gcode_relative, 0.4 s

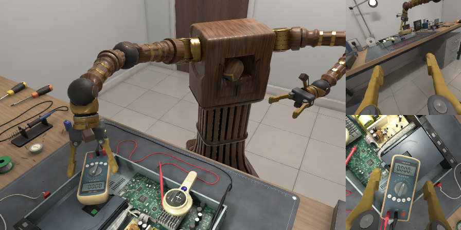R 587 -621 121, 42 -6 -91, -14 -99 0, 100. L 388 72 75, 30 -95 -7, -95 -30 2, 100. Camera 1121 -504 644, -80 16 -58, 22 97 -3

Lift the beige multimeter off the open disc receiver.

T1 G91 G1 X2.4 Y-1.2 Z-34.2 A0.1 B0.0 C0.8 S100.0
